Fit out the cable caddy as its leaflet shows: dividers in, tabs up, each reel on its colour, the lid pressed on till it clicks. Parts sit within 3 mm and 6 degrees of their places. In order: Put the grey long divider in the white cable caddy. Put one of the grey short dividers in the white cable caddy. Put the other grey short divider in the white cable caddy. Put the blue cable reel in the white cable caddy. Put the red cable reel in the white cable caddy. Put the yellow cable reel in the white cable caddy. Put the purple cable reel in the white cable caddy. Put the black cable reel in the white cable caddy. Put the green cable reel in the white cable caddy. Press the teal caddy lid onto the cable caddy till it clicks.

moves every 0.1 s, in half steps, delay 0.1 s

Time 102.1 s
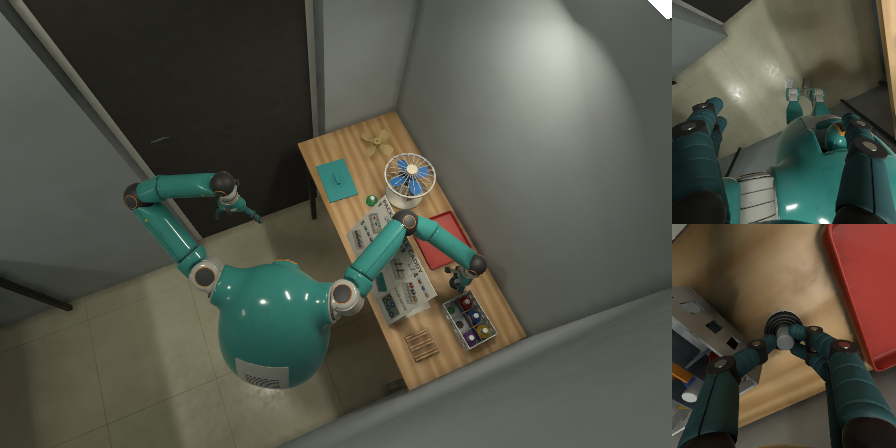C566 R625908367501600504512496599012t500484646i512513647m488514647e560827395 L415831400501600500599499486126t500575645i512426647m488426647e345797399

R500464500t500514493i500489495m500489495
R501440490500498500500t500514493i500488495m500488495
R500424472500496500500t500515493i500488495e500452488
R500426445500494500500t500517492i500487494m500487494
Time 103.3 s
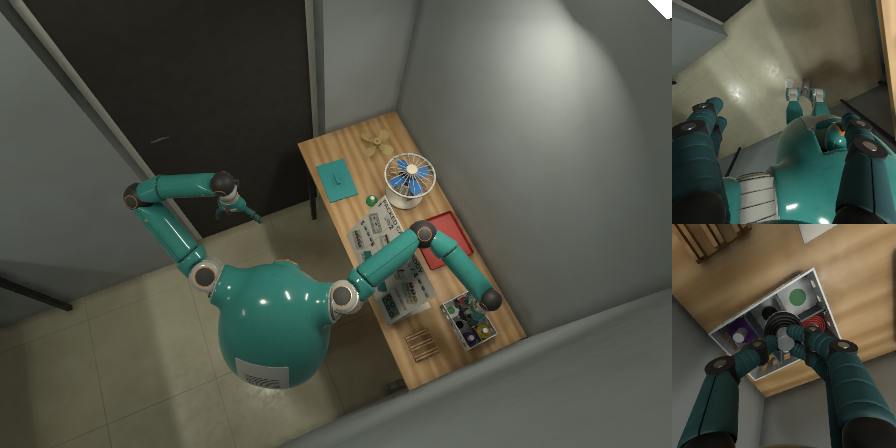C566 R625889329500600503499497600008t500486644i512511646m488513646e572814378 L415831400501600500599499486126t500575645i512426647m488426647e345797399

R502504484
hold
R500500502
hold
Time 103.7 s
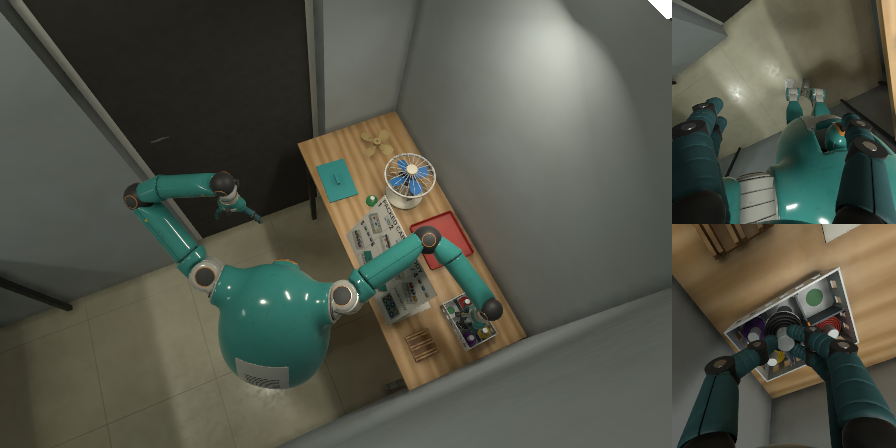C566 R626890324500600504497496600009t500486644i512511646m488513646e575814374 L415831400501600500599499486126t500575645i512426647m488426647e345797399

hold
hold
R496516503
R495532507
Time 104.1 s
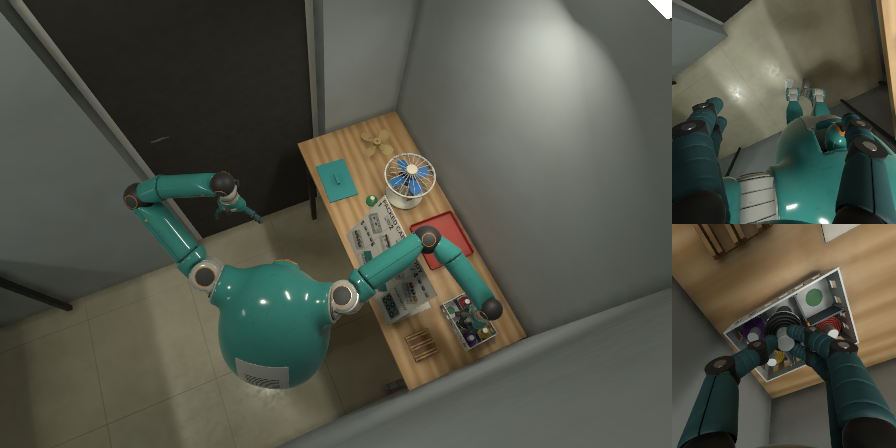C566 R625890324500600503498497600009t500486644i512511646m488513646e575814375 L415831400501600500599499486126t500575645i512426647m488426647e345797399

R497534505
R498532502
R500530500
R500530500
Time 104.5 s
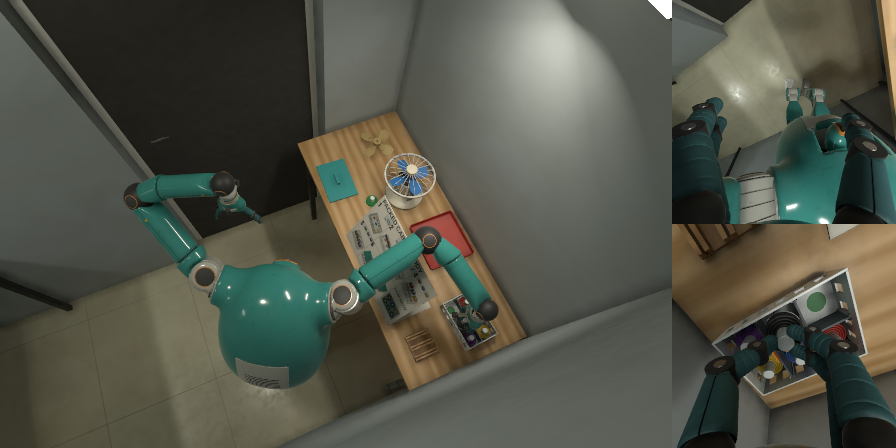C566 R625898326500600503497497600009t500486644i512511646m488513646e575816375 L415831400501600500599499486126t500575645i512426647m488426647e345797399

R500530500
R500530500
R500530500
R500526500
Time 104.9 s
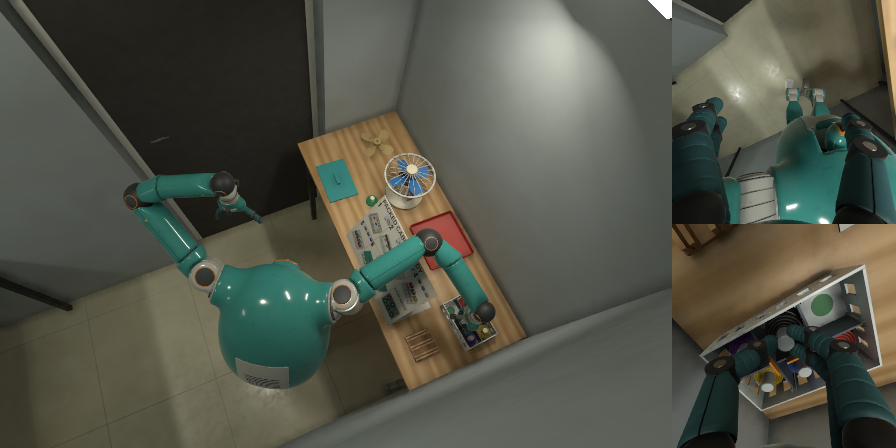C566 R625905325500600503497497600008t500486644i512511646m488513646e576819374 L415831400501600500599499486126t500575645i512426647m488426647e345797399

R500514500
R500504500
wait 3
Rt500509497i500493498m500493498
Rt500501500i500499500m500499500
